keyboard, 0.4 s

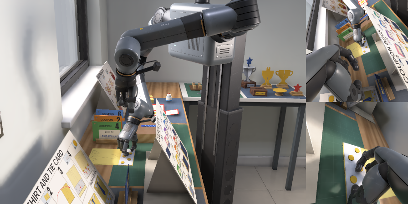R -102 712 1355, 1 100 1, -56 1 -83, 17, tips 17 22 108, 26 67 109, 6 44 69, -13 41 62. L -69 384 1015, 5 98 -20, 22 -21 -95, 10, tips 17 -28 107, 26 -65 109, 6 -44 74, -13 -40 67. Base. Camera 717, 0 32 95, 100 -1 0

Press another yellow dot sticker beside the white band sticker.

R> d9 f3 w15 i3 l2 x6 thumb 0 5 -1 index 0 -4 0 middle 0 0 2 ring 0 -1 3
